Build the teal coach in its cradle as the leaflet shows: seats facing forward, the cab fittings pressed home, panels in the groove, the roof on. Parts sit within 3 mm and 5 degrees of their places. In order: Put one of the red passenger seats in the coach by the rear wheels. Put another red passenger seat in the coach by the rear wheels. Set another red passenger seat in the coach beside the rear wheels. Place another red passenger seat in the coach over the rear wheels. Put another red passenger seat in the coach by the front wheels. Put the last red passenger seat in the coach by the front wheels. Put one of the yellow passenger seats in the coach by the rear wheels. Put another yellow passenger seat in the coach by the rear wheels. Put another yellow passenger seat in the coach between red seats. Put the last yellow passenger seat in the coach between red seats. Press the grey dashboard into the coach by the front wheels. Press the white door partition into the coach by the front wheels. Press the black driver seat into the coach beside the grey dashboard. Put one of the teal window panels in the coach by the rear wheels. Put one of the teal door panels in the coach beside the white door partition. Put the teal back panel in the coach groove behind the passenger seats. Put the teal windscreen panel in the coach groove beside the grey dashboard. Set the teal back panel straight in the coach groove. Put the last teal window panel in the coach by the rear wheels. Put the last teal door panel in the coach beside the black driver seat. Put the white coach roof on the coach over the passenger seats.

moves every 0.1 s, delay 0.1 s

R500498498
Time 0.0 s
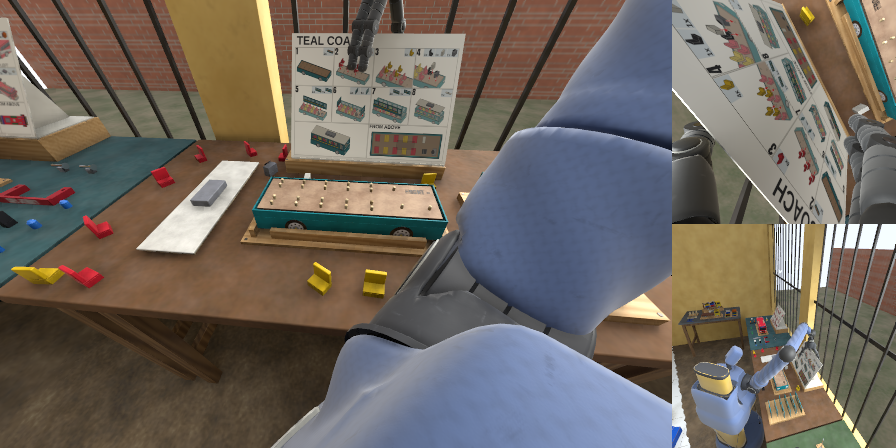C543 R524519417500600500435500424152t500408677i515590678m485590678e591440328 E451543

R500497499
R500493499e501496503
R500488498e502490503
R500482498e502485503
R500478498e500482503
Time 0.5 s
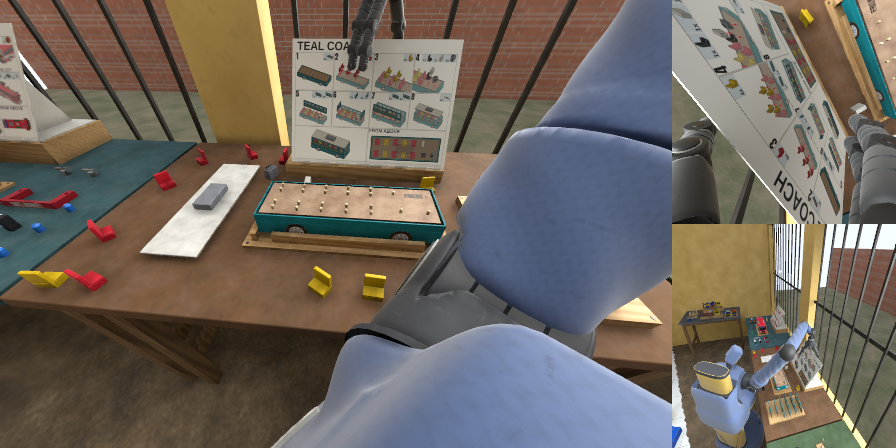C543 R524519417500600500435500424152t500408677i515590678m485590678e591441327 E451543

R500474498e498479502
R500473499e498479501
R500476499e499480502
R500479498e501482503
R500478498e501482503
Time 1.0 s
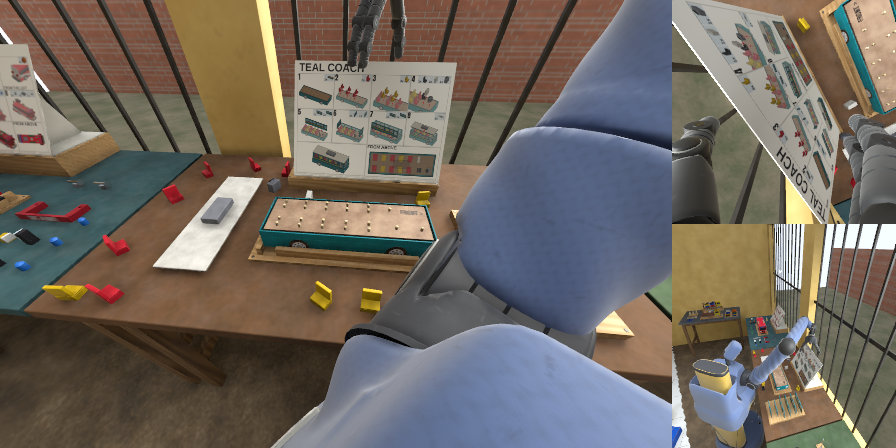C543 R524518417500600500435500424152t500408677i515590678m485590678e590440327 E451543

R500478498e500481502
R500477499e500481502
R500479499e501482503
R500480498e501482503
R500478498e501481503
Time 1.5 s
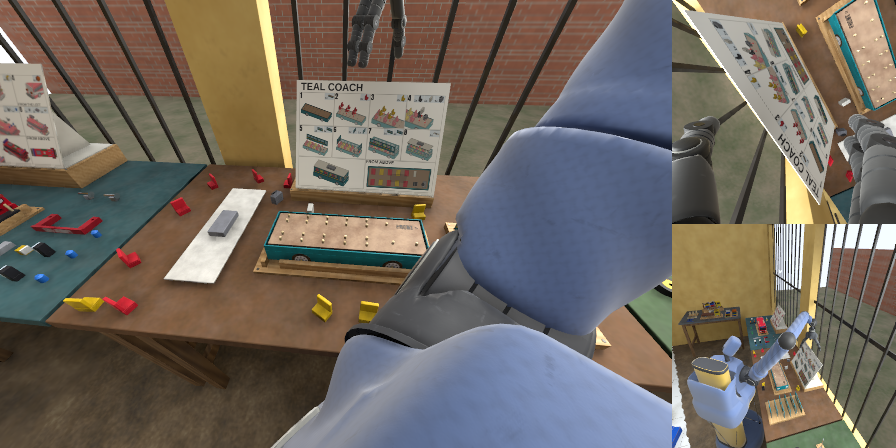C543 R524518417500600500435500424152t500408677i515590678m485590678e590440327 E451543

R500478498e501481503
R500478498e501482503
R500480498e501483504
R500479499e501482503
R500478499e501482503
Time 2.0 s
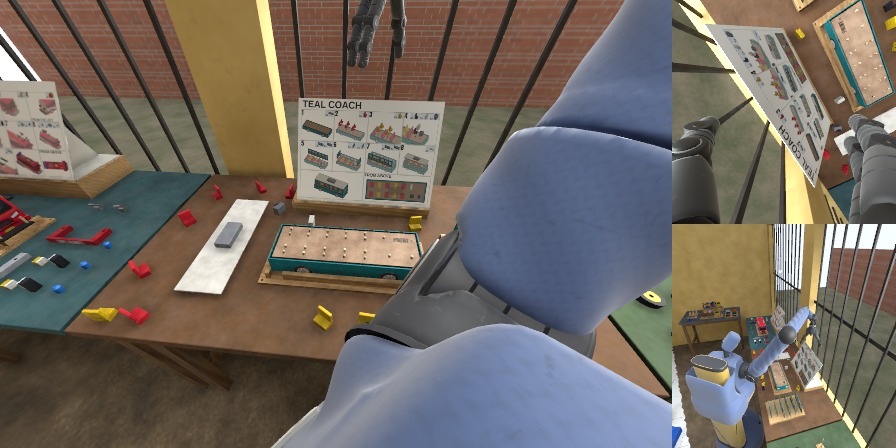C543 R524518417500600500435500424152t500408677i515590678m485590678e590440327 E451543

R500478498e501481503
R500480498e502482503
R500483498e503484505
R500488498e504489505
R500493498e502495504
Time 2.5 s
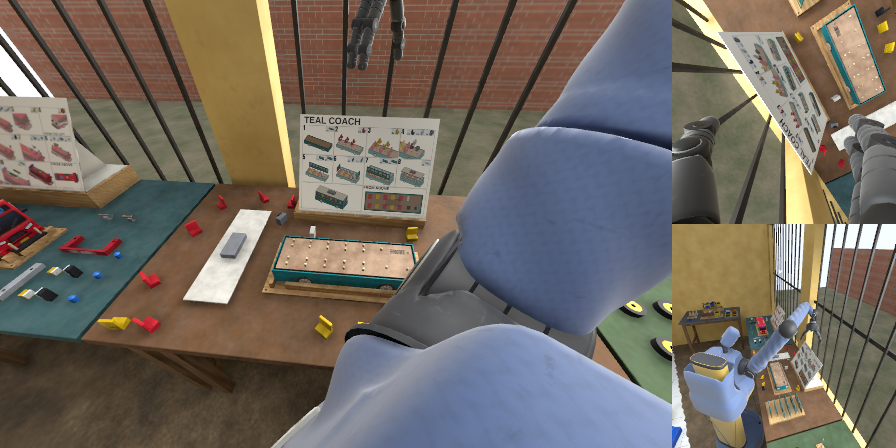C543 R524519417500600500435500424152t500408677i515590678m485590678e590440327 E451543

hold
hold
hold
hold
R500498493t500501500i500499500m500499500e501499497
R500498488t500510500i500490500m500490500e502497491
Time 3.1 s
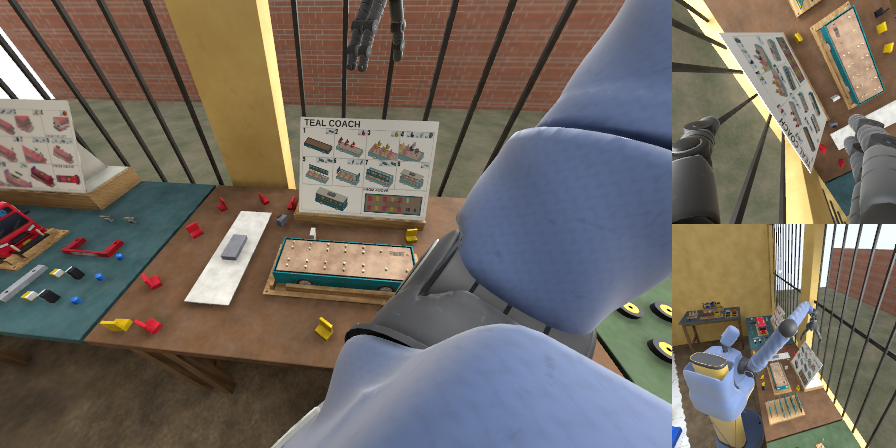C543 R524519417500600500435500424152t500408677i515590678m485590678e591440327 E451543

R500497490t500512500i500488500m500488500e502498494
Rt500510499i500489499m500489499
Rt500508499i500490499m500490499
Rt500507500i500489500m500489500
Rt500506500i500488500m500488500
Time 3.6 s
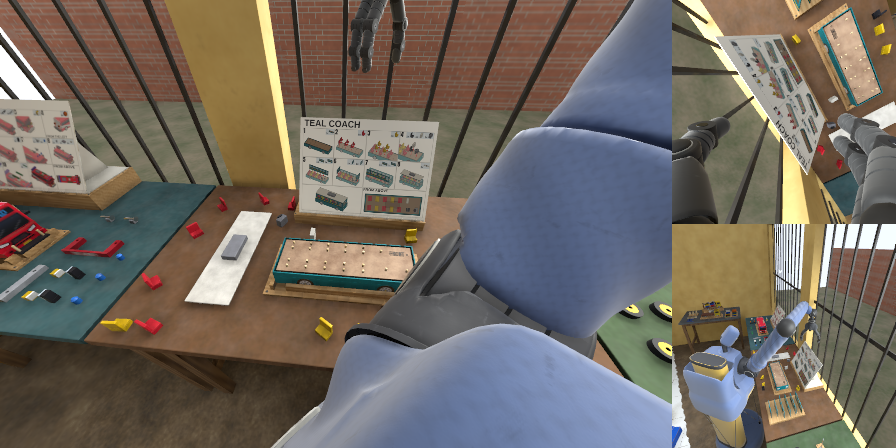C543 R524519414500600500435500424132t500421677i515576678m485576678e591439324 E451543

R500498497t500506500i500488500m500488500
R500497496t500507500i500488500m500488500
R500496496t500508500i500488500m500488500
R500497496t500509500i500488500m500488500
Rt500509500i500488500m500488500
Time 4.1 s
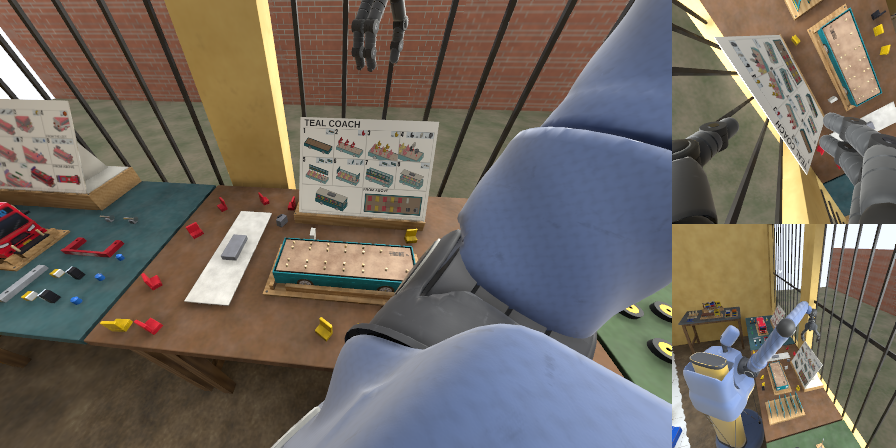C543 R524519414500600500435500424100t500433677i515556678m485556678e591438324 E451543

Rt500509500i500488500m500488500
Rt500510500i500488500m500488500
Rt500509500i500488500m500488500
Rt500511500i500488500m500488500
Rt500512500i500488500m500488500
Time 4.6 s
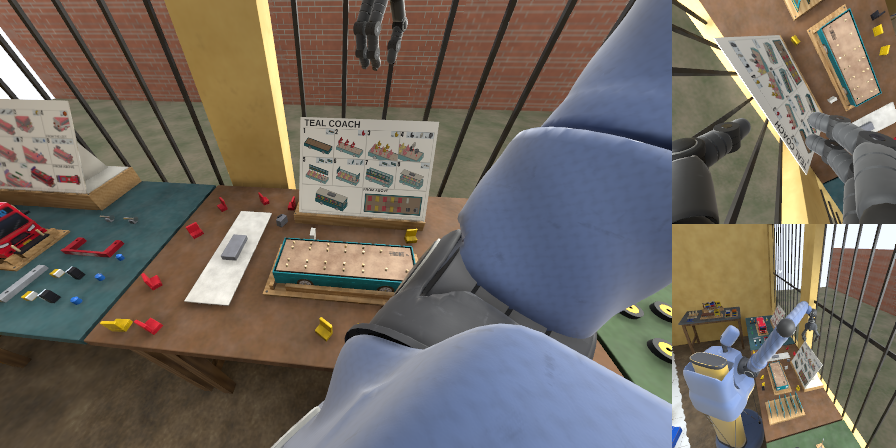C543 R524519414500600500435500424067t500448677i515538678m485538678e591438324 E451543

Rt500512500i500488500m500488500
Rt500512500i500494500m500494500
Rt500512500i500495500m500495500
Rt500513500i500496500m500496500
Ri500499500m500499500
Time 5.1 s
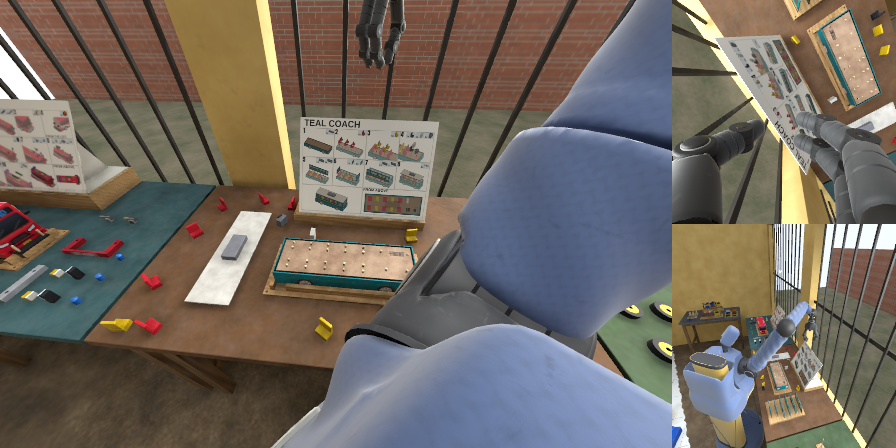C543 R524519414500600500435500424034t500467677i515524678m485524678e591438324 E451543

Rt500505499i500494499m500494499
Rt500503500i500499500m500499500
R500497498t500505499i500497499m500497499
R500495498t500511497i500493498m500493498e501499503
R500492498t500501500i500501500m500501500e501495504
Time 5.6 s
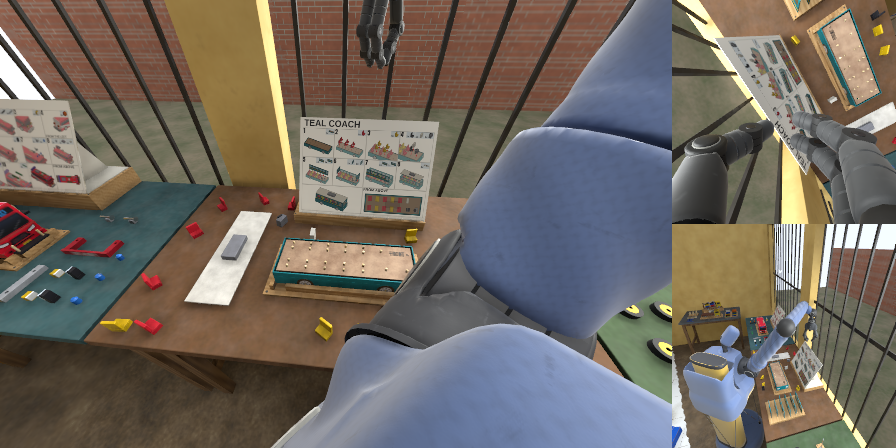C543 R524519414500600500435500424019t500477676i515519678m485519678e591438323 E451543

R500489498i500503501m500503501e501492504
R500486498e501489503
R500482498e501485503
R500479498e501482503
R500477498e500481503
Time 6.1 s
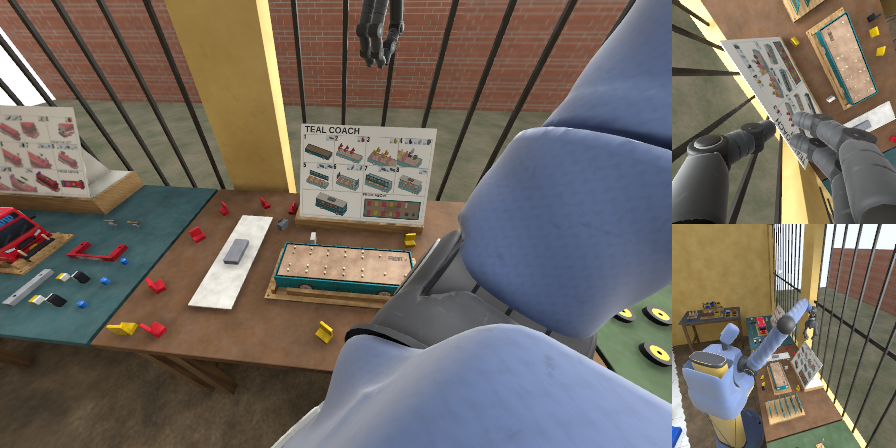C543 R524518413500600500435500424018t500479676i515520678m485520678e591438323 E451543

R500475498e498480502
R500473499e497479501
R500477498e499480502
R500478498e500481503
R500479498e501482504
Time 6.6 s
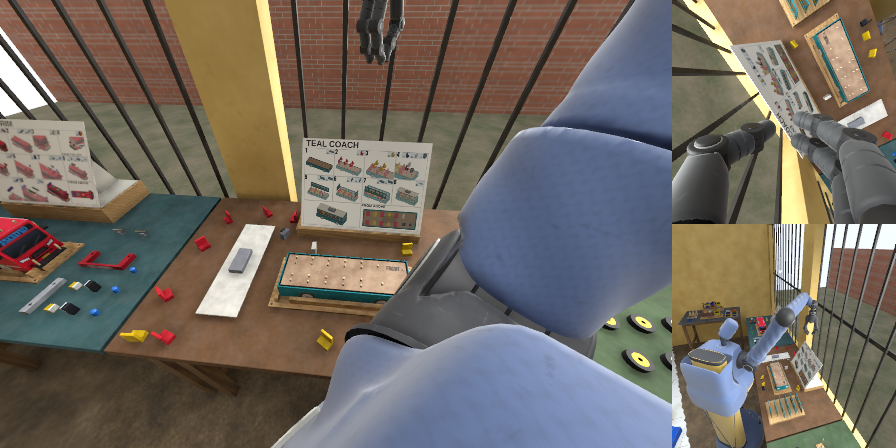C543 R524517413500600500435500424019t500479676i515520678m485520678e590437323 E451543

R500479498e501482504
R500478498e501481503
R500477498e500481503
R500478498e500481503
R500479498e500481503
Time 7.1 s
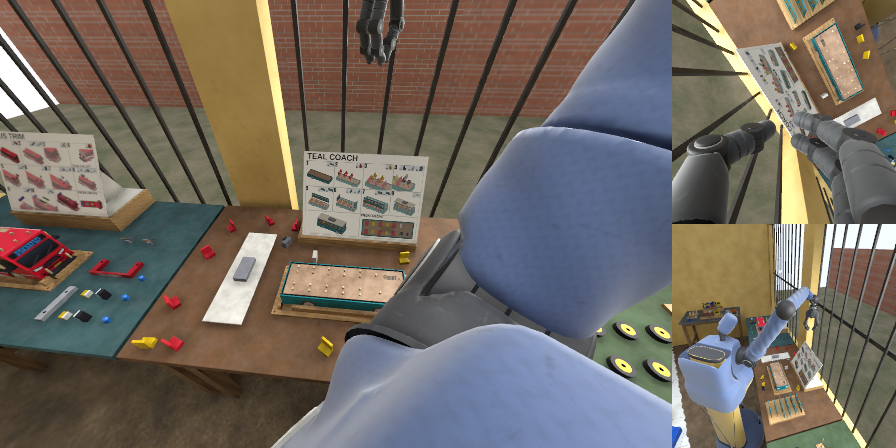C543 R524517413500600500435500424019t500479676i515520678m485520678e590438323 E451543

R500479498e501481504
R500477498e501481504
R500478498e501481503
R500478498e500481503
R500478498e500481503
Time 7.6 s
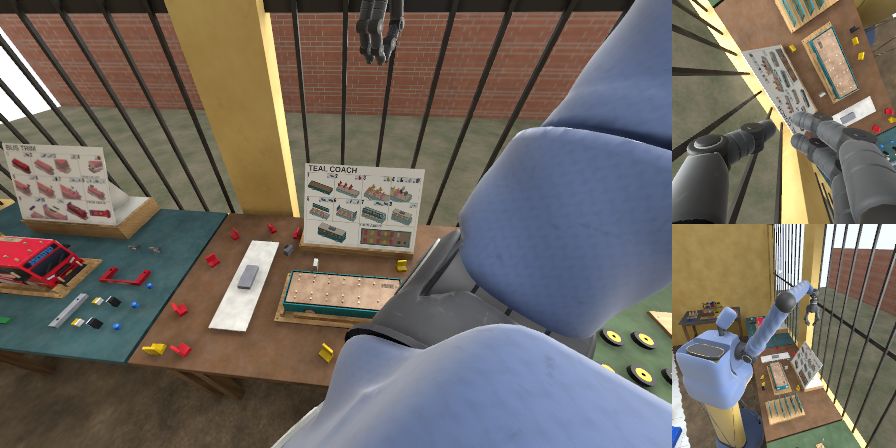C543 R524517413500600500435500424019t500479676i515520678m485520678e590438323 E451543

R500479498e501482503
R500479498e501482504
R500477498e500481503
R500477498e500481503
R500479498e501482503
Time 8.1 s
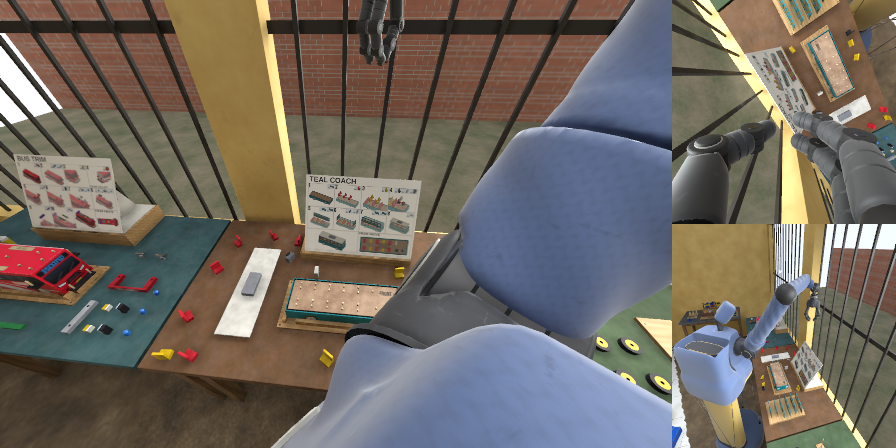C543 R523517413500600500435500424019t500479676i515520678m485520678e590438323 E451543

R500478498e500481503
R501478498e501481503
R500478498e501481503
R500477498e500481503
R500478498e500481503
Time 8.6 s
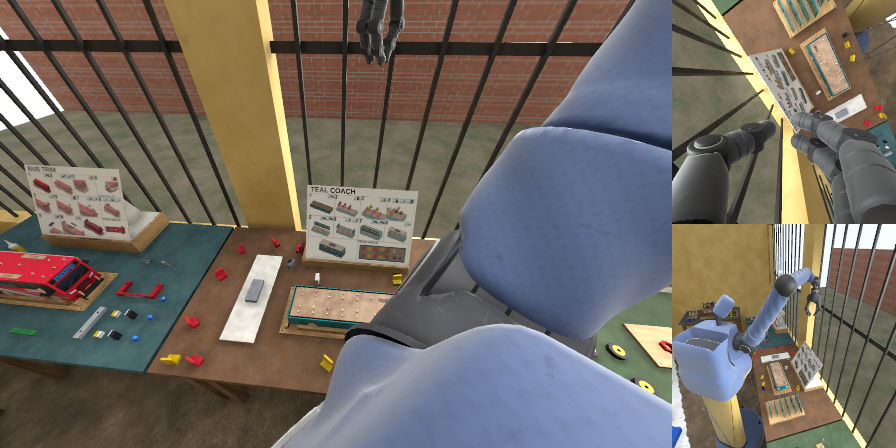C543 R524517413500600500435500424019t500479676i515520678m485520678e590438322 E451543

R500479497e501482503
R500480497e501482504
R500478498e500481503
R500477498e500481503
R500479498e501482504
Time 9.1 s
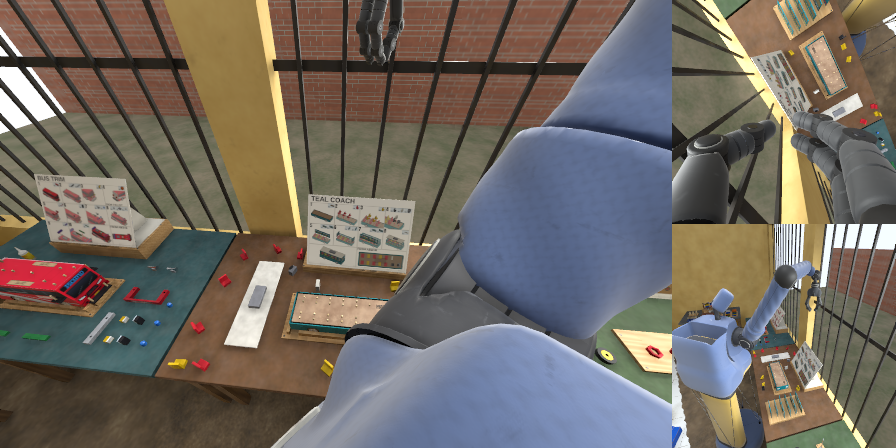C543 R523517413500600500435500424019t500479676i515520678m485520678e590437322 E451543

R500479498e501482504
R500479498e501482503
R500478497e500482503
R500478497e500482503
R500479498e501482504
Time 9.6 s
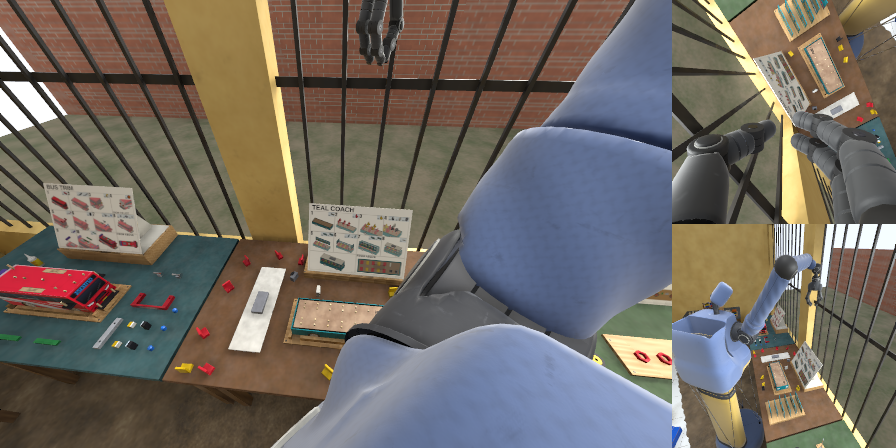C543 R523517413500600500435500424019t500479676i515520678m485520678e590438322 E451543

R500480498e501482504
R500481498e502482504
R500483497e504484505
R500486497e503487505
R501489498e501492504
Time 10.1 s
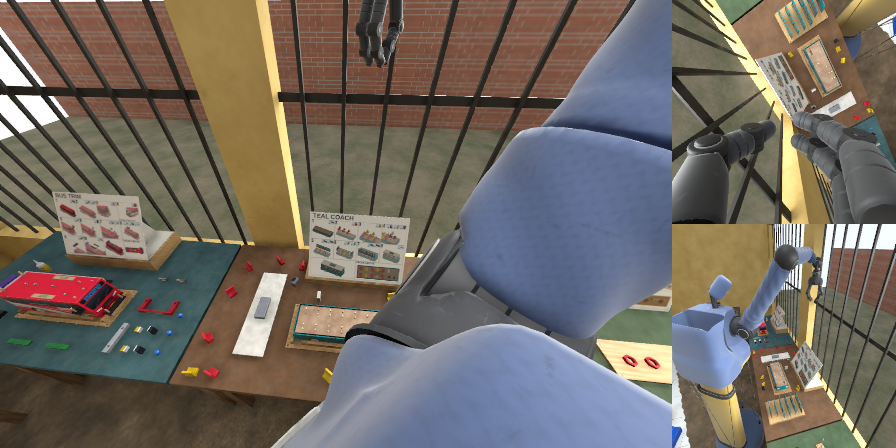C543 R523518413500600500435500424019t500479676i515520678m485520678e591438323 E451543

R500492498e500496503
hold
hold
hold
hold
B500502498
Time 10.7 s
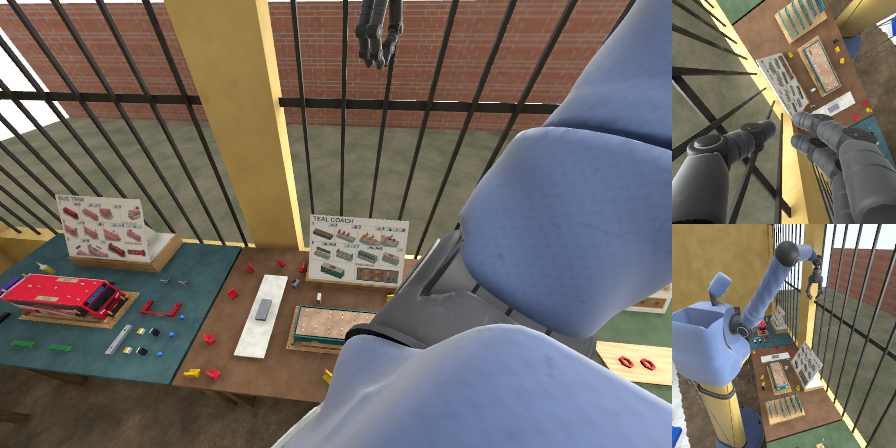C543 R523519413500600500435500424019t500479676i515520678m485520678e591438323 E451543

B501507491
B503515482
B505524472
B507533461
B509541452
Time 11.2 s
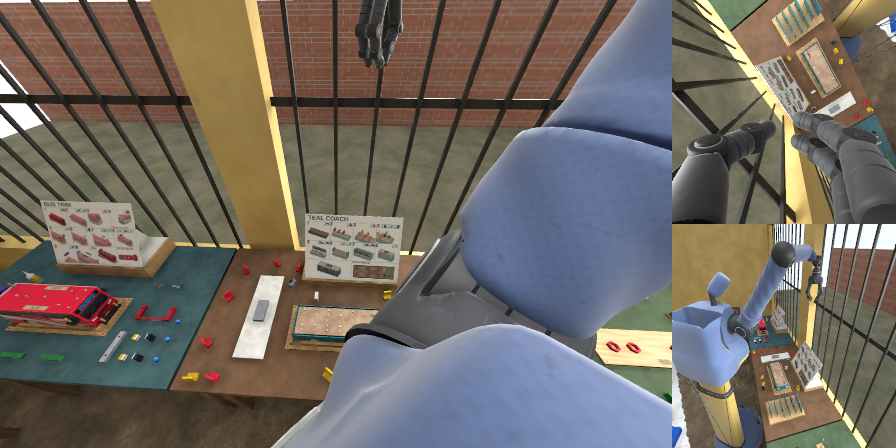C544 R523519412500600499435500424019t500479676i515520678m485520678e590438321 E451543

R499497496 B510546445
B512552437
B514558431
B515562427
B515563424
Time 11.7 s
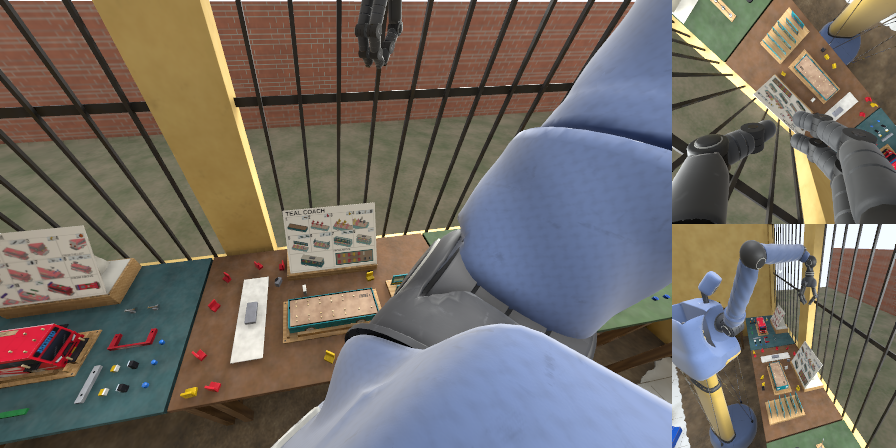C543 R523519413500600500435500424019t500479676i515520678m485520678e590438323 E451543

B516565422
B516565422
B515564424
B515563426
B514559429
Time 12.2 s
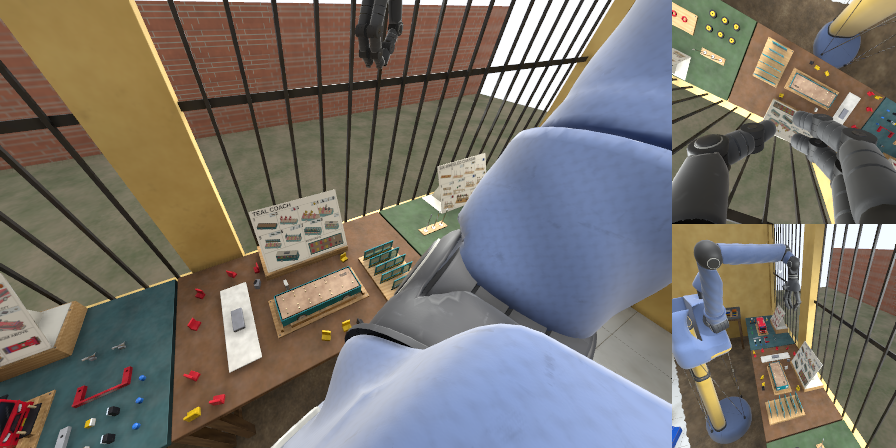C543 R523518413500600500435500424019t500479676i515520678m485520678e591438319 E451543

B512554435
B511548443
B510542451
B507534460
B505527468
